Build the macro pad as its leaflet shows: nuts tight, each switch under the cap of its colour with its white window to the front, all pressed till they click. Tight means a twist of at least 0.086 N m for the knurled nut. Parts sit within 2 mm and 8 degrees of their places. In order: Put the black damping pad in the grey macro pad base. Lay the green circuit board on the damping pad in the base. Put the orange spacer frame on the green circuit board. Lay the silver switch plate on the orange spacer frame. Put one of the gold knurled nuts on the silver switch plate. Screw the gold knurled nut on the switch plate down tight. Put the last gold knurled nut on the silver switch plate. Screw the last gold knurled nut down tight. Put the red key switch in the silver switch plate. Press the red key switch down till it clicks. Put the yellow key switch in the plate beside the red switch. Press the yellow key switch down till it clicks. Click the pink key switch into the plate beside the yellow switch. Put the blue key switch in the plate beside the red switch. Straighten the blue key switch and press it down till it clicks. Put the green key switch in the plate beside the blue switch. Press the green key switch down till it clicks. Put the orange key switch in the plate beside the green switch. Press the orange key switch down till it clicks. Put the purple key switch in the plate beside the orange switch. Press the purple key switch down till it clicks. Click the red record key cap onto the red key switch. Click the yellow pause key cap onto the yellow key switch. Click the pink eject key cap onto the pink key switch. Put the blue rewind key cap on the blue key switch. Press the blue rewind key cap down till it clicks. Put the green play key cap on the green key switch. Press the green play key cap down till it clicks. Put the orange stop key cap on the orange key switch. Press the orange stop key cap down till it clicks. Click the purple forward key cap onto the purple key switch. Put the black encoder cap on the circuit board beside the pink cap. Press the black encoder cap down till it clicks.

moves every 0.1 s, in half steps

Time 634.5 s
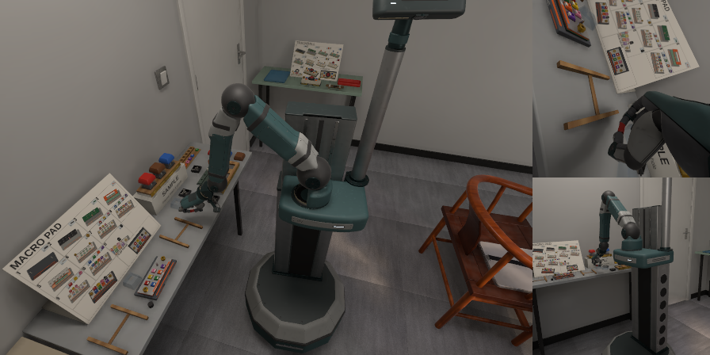C541 R421726457488594533402495480006t517532607i518560608m507545562e479592444

R530532554519490493500
R514548527
R504546511503498500500
R502532504
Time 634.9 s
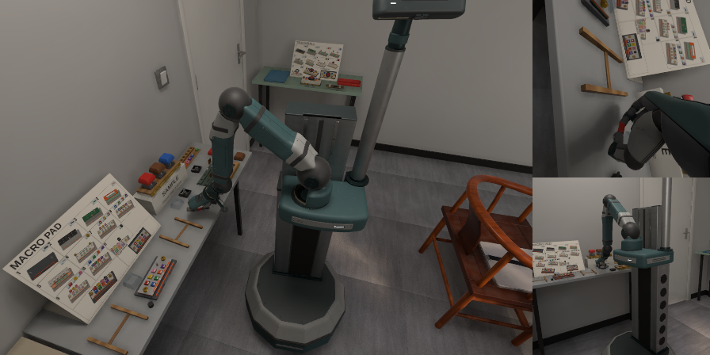C541 R425733465490591541403500476006t517532607i518560608m507545562e475598449

R502520501500500500500
R500514500
R500508500
hold
